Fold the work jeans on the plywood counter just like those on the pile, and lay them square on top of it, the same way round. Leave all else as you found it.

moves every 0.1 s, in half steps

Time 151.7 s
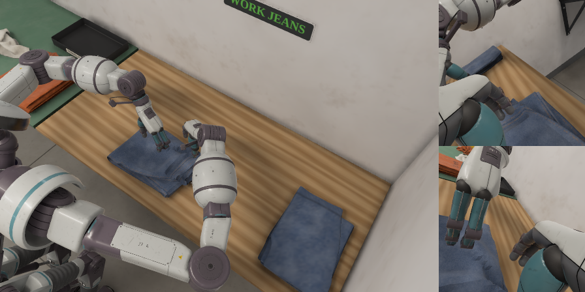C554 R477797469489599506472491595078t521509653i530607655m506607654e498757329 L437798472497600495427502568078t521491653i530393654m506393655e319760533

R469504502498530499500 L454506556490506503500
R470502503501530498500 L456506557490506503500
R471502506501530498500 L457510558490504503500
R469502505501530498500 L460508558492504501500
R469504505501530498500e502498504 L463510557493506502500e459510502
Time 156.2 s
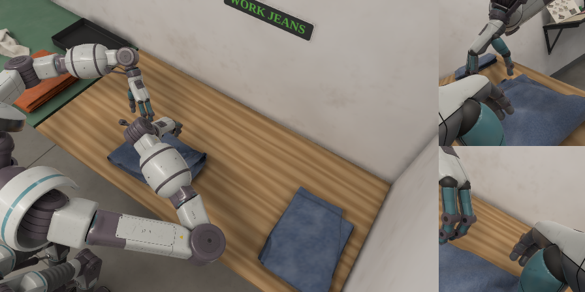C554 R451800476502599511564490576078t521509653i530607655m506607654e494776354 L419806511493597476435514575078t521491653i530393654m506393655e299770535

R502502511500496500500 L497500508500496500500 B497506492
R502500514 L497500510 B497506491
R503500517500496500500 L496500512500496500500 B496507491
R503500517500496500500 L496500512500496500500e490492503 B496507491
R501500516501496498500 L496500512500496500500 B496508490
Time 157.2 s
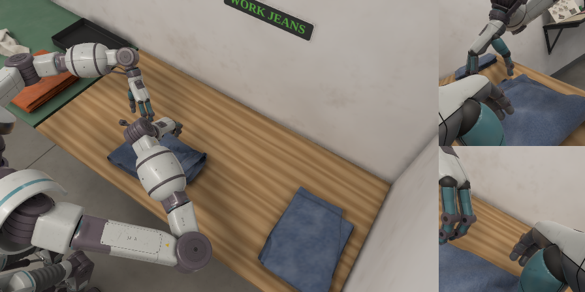C554 R451801476502599511564490576078t521509653i530607655m506607654e483778348 L419806511493597476435514575078t521491653i530393654m506393655e299769539

R502498521500494500500 L494498515500494500500 B495510487
R502500524 L494500518500494500500 B495510486
R504502525500496500500 L497502518500494500500 B495510486
R502502524500494500500 L497500518500494500500 B495511485
R502500524500492500500 L494500518500494500500 B494511485
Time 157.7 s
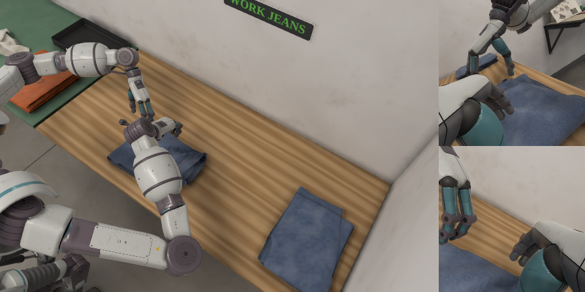C554 R451801476502599511564490576078t521509653i530607655m506607654e476780346 L420806511493597476435514575078t521491653i530393654m506393655e298769541

R504498525501494498500e504498515 L494500518500494500500 B494512485
R504498525501494498500 L494500518500494500500 B494512484
R505500526500494500500 L496498519500494500500 B494512483
R504502528500494500500 L497500520500494500500 B494512483
R504500528502494501500 L496500519500494500500e488492503 B493513483
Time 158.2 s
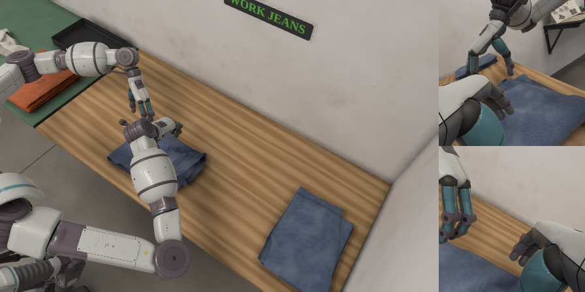C554 R451801476503599511564490576078t521509653i530607655m506607654e468780343 L420806511493597475435514575078t521491653i530393654m506393655e299769544

R503500530502492501500 L495500521500492500500 B493513483
R502498528500492500500 L493498522501492498500 B493513482
R503500530500492500500 L493500522500494500500 B494513482
R505500531501494498500 L495502524500494500500 B493514482
R506502532501494498500 L495502524500492500500 B493514481
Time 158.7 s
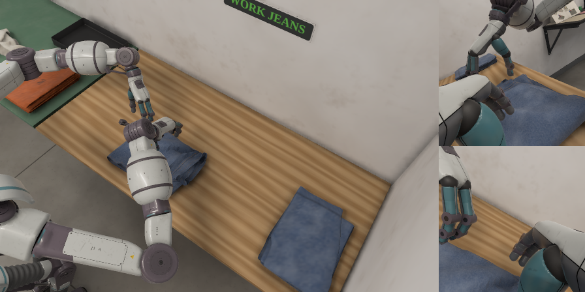C554 R451800476503599511564490576078t521509653i530607655m506607654e458781341 L419806511493597476436514575078t521491653i530393654m506393655e298768547

R502500531500492500500 L493500522500492500500 B493514481
R503498530500492500500 L493498522500492500500 B493514481
R505500531500492500500 L495500524500492500500 B493515480
R505502534502492501500 L495502524500492500500 B492515480
R505500534502492501500 L494502525500492500500 B492515480
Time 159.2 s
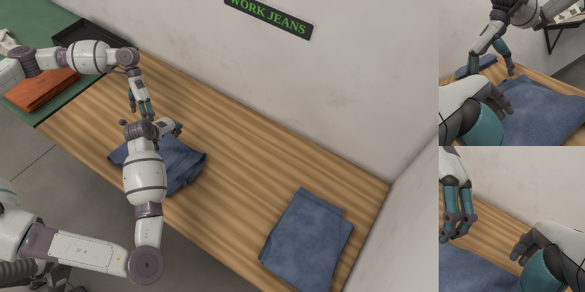C554 R451801476502599511564490576078t521509653i530607655m506607654e447782339 L420806511493597475436514575078t521491653i530393654m506393655e298768550

R505500534501492498500 L492500524501492498500e480492507 B492515480
R505498534501492498500e505496526 L493498522501492498500 B493515479
R505500534500492500500 L494500525500492500500 B493515479
R504500535500492500500 L495502526500492500500 B492516479
R504502535500492500500 L494502525500490500500 B492516479
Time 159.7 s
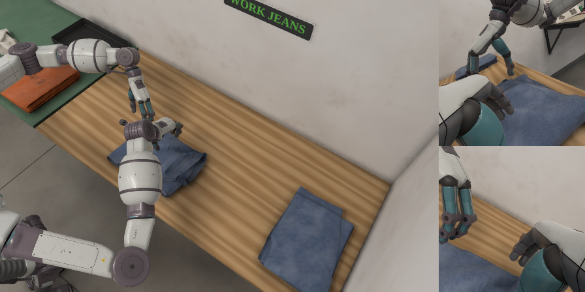C554 R452801476502599511564490576078t521509653i530607655m506607654e437782339 L420806511493597475436514575078t521491653i530393654m506393655e298767555

R504500535501492498500 L491500526500490500500 B492516478
R504498535503492500500 L493498527500492500500 B492516478
R505500534500492500500 L494500525500492500500 B492516478
R506500536500490500500 L494500525500492500500 B492516478
R506500536500490500500 L494500525500492500500 B492516479
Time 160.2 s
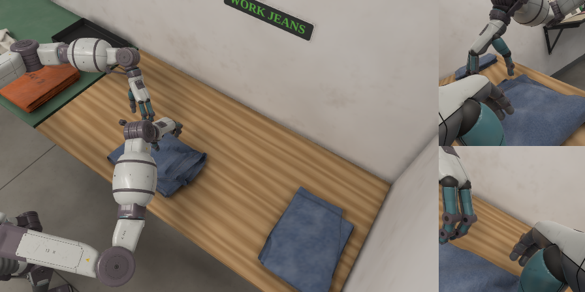C554 R452800476503599511564490576078t521509653i530607655m506607654e426782339 L420806511493597475436514575078t521491653i530393654m506393655e299767559

R504500535500492500500 L493500527500490500500 B492516478
R504500535500492500500 L493500527500490500500 B492516478
R506502536501492498500 L494498525501492498500e481490509 B492517478
R506502536501492498500 L495498526501492498500 B492517478
R506500536500492500500 L494500528500490500500 B492516478
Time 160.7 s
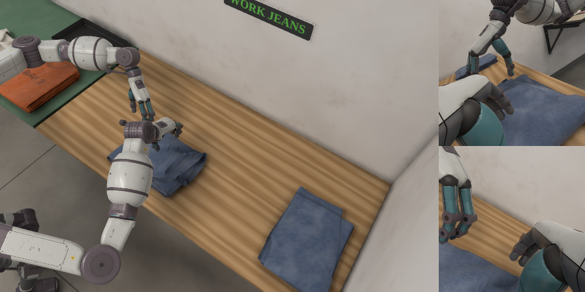C554 R452801476503599511564490576078t521509653i530607655m506607654e414782341 L420805511493597476436514575078t521491653i530393654m506393655e299766564

R503500537502490501500e507492528 L493502527500490500500 B491516478
R507500535502492501500 L494500525500492500500 B491516478
R504498535501492498500 L494498525500492500500 B492516478
R503500537501492498500 L494500525500492500500 B492516478
R506502536500492500500 L493502527500492500500 B492516478
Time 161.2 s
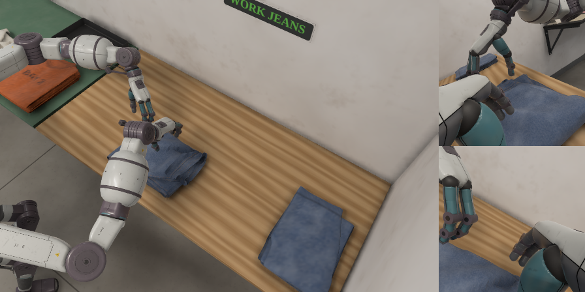C554 R452800476503599511564490576078t521509653i530607655m506607654e404781343 L420806511493597475436514575078t521491653i530393654m506393655e300766569

R506500536500490500500 L493502527500492500500 B492516478
R505498534500490500500 L493500527500490500500 B492516479
R504500535500492500500 L494500525500490500500 B492516479
R504500535500492500500 L494500525500492500500e480490510 B492516479
R504500535501492498500 L494500525500492500500 B492516478
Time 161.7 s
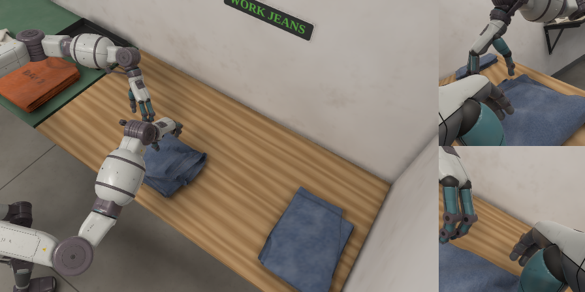C554 R451800476502599511564490576078t521509653i530607655m506607654e394780347 L420806511493597475435514575078t521491653i530393654m506393655e301765574

R505500534501492498500 L494500525500492500500 B492516478
R505502534500492500500 L494500525501492498500 B492516479
R505500534500492500500 L494500525501492498500 B493515480
R504498535500492500500 L494500525500492500500 B493515480
R505500534500492500500 L495500524500492500500 B492515480
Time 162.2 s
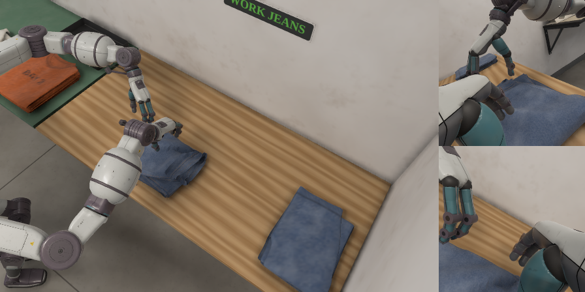C554 R452800476502599511564490576078t521509653i530607655m506607654e384779351 L420806511493597476436514575078t521491653i530393654m506393655e302764579

R506500532501492498500 L495500524500492500500 B492515480
R504500532501492498500e507492525 L493500522500492500500 B493515480
R505498531500494500500 L493500522500492500500 B493515480
R505502531500494500500 L495500524500492500500 B493514480
R505502531500492500500 L495500524500492500500 B493514481
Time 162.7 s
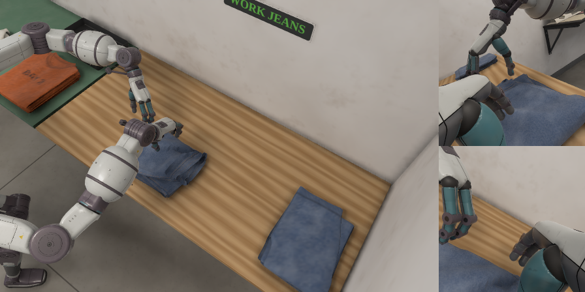C554 R452801475503599511565490576078t521509653i530607655m506607654e376778355 L420806511493597475436514575078t521491653i530393654m506393655e304763584

R503500530500492500500 L495500521500492500500 B493514482
R505498531500492500500 L493500522500492500500e485488511 B493513482
R503500530500494500500 L493500522500494500500 B493513482
R504500528501494498500 L496500519500494500500 B493513482
R504502528501494498500 L497500520500494500500 B494513483
